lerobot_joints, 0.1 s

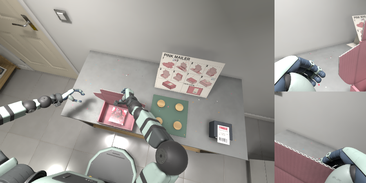R joints 131 22 31 106 5 8 4, 567 -42 1055, -1 57 -82, 100 0 -1, 43, tips 13 7 105, 17 63 105, 3 63 105, -11 63 102. L joints 124 64 20 109 -9 -6 -34, 513 227 988, 3 -72 -69, -100 2 -6, 36, tips 13 -15 105, 17 -63 105, 3 -63 105, -11 -64 102. Torso joints 787. Base. Camera 301 -204 1819, 38 10 -92, 24 -97 0
{"right_j1.pos": 130.6, "right_j2.pos": 21.6, "right_j3.pos": 31.1, "right_j4.pos": 105.8, "right_j5.pos": 5.0, "right_j6.pos": 7.5, "right_j7.pos": 4.1, "right_grip.pos": 53, "right_thumb_x.pos": 12.7, "right_thumb_y.pos": 7.2, "right_thumb_z.pos": 104.7, "right_index_x.pos": 17.4, "right_index_y.pos": 63.1, "right_index_z.pos": 105.5, "right_middle_x.pos": 3.2, "right_middle_y.pos": 62.6, "right_middle_z.pos": 105.3, "right_ring_x.pos": -10.7, "right_ring_y.pos": 62.9, "right_ring_z.pos": 102.1, "left_j1.pos": 124.3, "left_j2.pos": 63.5, "left_j3.pos": 20.4, "left_j4.pos": 109.1, "left_j5.pos": -9.5, "left_j6.pos": -6.0, "left_j7.pos": -34.2, "left_grip.pos": 44, "left_thumb_x.pos": 12.5, "left_thumb_y.pos": -14.8, "left_thumb_z.pos": 104.6, "left_index_x.pos": 17.2, "left_index_y.pos": -63.1, "left_index_z.pos": 105.1, "left_middle_x.pos": 3.1, "left_middle_y.pos": -63.3, "left_middle_z.pos": 105.3, "left_ring_x.pos": -10.6, "left_ring_y.pos": -64.3, "left_ring_z.pos": 102.0, "t1.pos": 787.3, "forward.pos": 0.0, "left.pos": 0.0, "turn_left.pos": 0.0}

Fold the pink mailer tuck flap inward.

{"right_j1.pos": 130.7, "right_j2.pos": 21.7, "right_j3.pos": 31.0, "right_j4.pos": 105.9, "right_j5.pos": 5.0, "right_j6.pos": 7.6, "right_j7.pos": 4.0, "right_grip.pos": 41, "right_thumb_x.pos": 12.7, "right_thumb_y.pos": 13.2, "right_thumb_z.pos": 104.6, "right_index_x.pos": 17.4, "right_index_y.pos": 60.0, "right_index_z.pos": 105.5, "right_middle_x.pos": 3.2, "right_middle_y.pos": 59.7, "right_middle_z.pos": 105.4, "right_ring_x.pos": -10.7, "right_ring_y.pos": 60.0, "right_ring_z.pos": 102.1, "left_j1.pos": 123.8, "left_j2.pos": 62.3, "left_j3.pos": 23.0, "left_j4.pos": 110.1, "left_j5.pos": -7.8, "left_j6.pos": -0.3, "left_j7.pos": -24.7, "left_grip.pos": 46, "left_thumb_x.pos": 12.5, "left_thumb_y.pos": -15.3, "left_thumb_z.pos": 104.9, "left_index_x.pos": 17.2, "left_index_y.pos": -62.5, "left_index_z.pos": 105.4, "left_middle_x.pos": 2.9, "left_middle_y.pos": -63.4, "left_middle_z.pos": 105.2, "left_ring_x.pos": -10.6, "left_ring_y.pos": -64.5, "left_ring_z.pos": 101.9, "t1.pos": 787.3, "forward.pos": 0.0, "left.pos": 0.0, "turn_left.pos": 0.0}
